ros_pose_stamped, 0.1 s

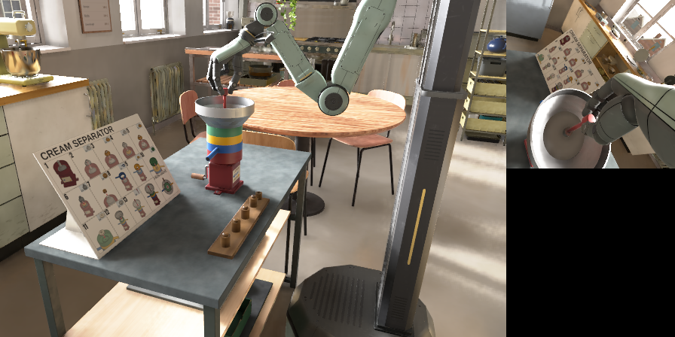R 533 143 352, 6 -3 -100, 83 55 3, 10, tips 19 41 148, 30 69 150, 8 71 150, -13 51 67. Base. Camera 64 1337 599, 27 -88 -38, -95 -30 3
pose: {position: {x: 0.5331, y: 0.1433, z: 0.3521}, orientation: {x: 0.473, y: 0.880, z: 0.001, w: 0.031}}
gripper: {position: 0.0101}
thumb: {thumb_x: 0.0190, thumb_y: 0.0411, thumb_z: 0.1480}
index: {index_x: 0.0300, index_y: 0.0694, index_z: 0.1502}
middle: {middle_x: 0.0085, middle_y: 0.0713, middle_z: 0.1495}
ring: {ring_x: -0.0134, ring_y: 0.0514, ring_z: 0.0675}
base: {forward: 0.0000, left: 0.0000, turn_left: 0.000}

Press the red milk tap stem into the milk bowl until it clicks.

pose: {position: {x: 0.5331, y: 0.1435, z: 0.3517}, orientation: {x: 0.473, y: 0.880, z: 0.002, w: 0.031}}
gripper: {position: 0.0000}
thumb: {thumb_x: 0.0241, thumb_y: 0.0772, thumb_z: 0.1319}
index: {index_x: 0.0265, index_y: 0.0484, index_z: 0.1413}
middle: {middle_x: 0.0067, middle_y: 0.0530, middle_z: 0.1394}
ring: {ring_x: -0.0134, ring_y: 0.0514, ring_z: 0.0676}
base: {forward: 0.0001, left: 0.0000, turn_left: 0.000}
